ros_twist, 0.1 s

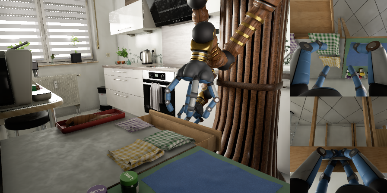R 384 -114 675, 83 -1 -56, 39 71 58, 3, tips 0 -13 177, 9 -1 176, 1 10 177, -9 -1 176. L 644 166 886, 30 0 -95, -67 71 -21, 104, tips 0 62 179, 62 0 179, 0 -62 179, -62 0 179. Base. Camera 1173 630 1100, -58 -79 -22, -80 60 -5

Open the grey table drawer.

right_twist: {linear: {x: -0.027, y: 0.001, z: -0.001}, angular: {x: -0.02, y: 0.03, z: 0.01}}
right_gripper: {position: 0.000}
right_thumb: {thumb_x: 0.000, thumb_y: 0.000, thumb_z: 0.000}
right_index: {index_x: 0.000, index_y: 0.000, index_z: 0.000}
right_middle: {middle_x: 0.000, middle_y: 0.000, middle_z: 0.000}
right_ring: {ring_x: 0.000, ring_y: 0.000, ring_z: 0.000}
left_twist: {linear: {x: 0.000, y: 0.000, z: 0.000}, angular: {x: 0.00, y: 0.00, z: 0.00}}
left_gripper: {position: 0.104}
left_thumb: {thumb_x: 0.000, thumb_y: 0.000, thumb_z: 0.000}
left_index: {index_x: 0.000, index_y: 0.000, index_z: 0.000}
left_middle: {middle_x: 0.000, middle_y: 0.000, middle_z: 0.000}
left_ring: {ring_x: 0.000, ring_y: 0.000, ring_z: 0.000}
cmd_vel: {linear: {x: 0.000, y: 0.000}, angular: {z: 0.00}}
